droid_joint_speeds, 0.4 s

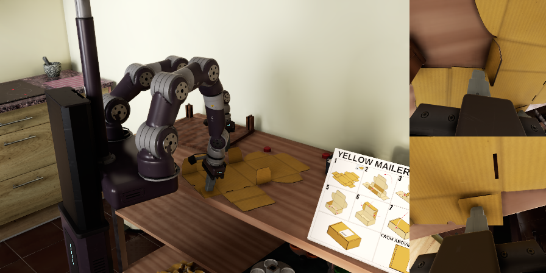R joints -20 26 45 100 62 17 -35, 336 -27 21, -7 25 -97, -12 -96 -24, 0. L joints 4 51 24 60 18 50 -22, 551 175 61, -4 -24 -97, -9 -97 24, 0. Torso joints 763. Base. Camera -476 -1386 845, 47 80 -36, 85 -52 -3

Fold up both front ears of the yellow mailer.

[0.00, 0.00, 0.00, 0.00, 0.00, 0.00, 0.00, 1.00, -0.26, 0.11, -0.04, -0.09, 0.02, -0.05, 0.24, 1.00, 0.000, 0.000, 0.000, 0.000]
